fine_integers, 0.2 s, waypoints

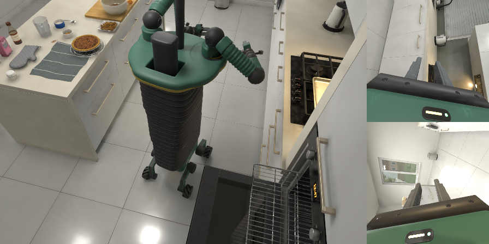R 544 -285 1114, 88 39 -26, -7 -45 -89, 36. L 589 10 1116, 73 -63 -27, -6 -45 89, 36. Base. Camera -1172 -604 2273, 57 27 -77, 44 -90 1
54445,-28489,111382,-18344,7435,-10567,3584,58943,975,111606,18831,4480,8624,3640,0,0,0

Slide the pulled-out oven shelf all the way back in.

54410,-28515,111394,-18341,7440,-10575,3584,58882,949,111635,18831,4476,8629,3640,-2612,-1597,-1287
